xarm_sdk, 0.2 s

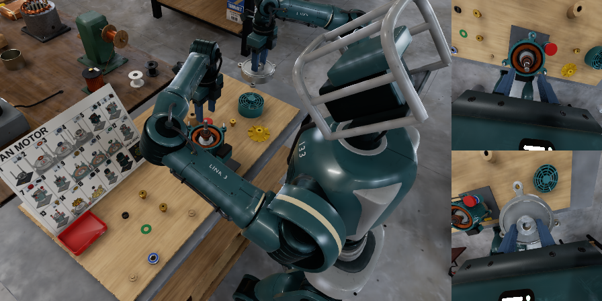R 437 -290 330, 1 0 -100, -1 -100 0, 40. L 459 -28 293, 1 0 -100, -1 -100 0, 47. Base. Camera -4 547 979, 36 -54 -76, -81 -58 3
right.set_servo_cartesian([437.0, -289.8, 330.1, 179.9, -0.5, -0.7])
right.set_gripper_position(305)
left.set_servo_cartesian([458.8, -28.3, 292.6, -179.9, -0.5, -0.7])
left.set_gripper_position(361)
base.move(0.0, 0.0, 0.0)

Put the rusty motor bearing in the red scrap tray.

right.set_servo_cartesian([436.9, -289.5, 330.9, 179.9, -0.5, -0.7])
right.set_gripper_position(0)
left.set_servo_cartesian([458.8, -28.3, 280.6, -180.0, -0.5, -0.7])
base.move(-0.1, 0.1, 0.0)
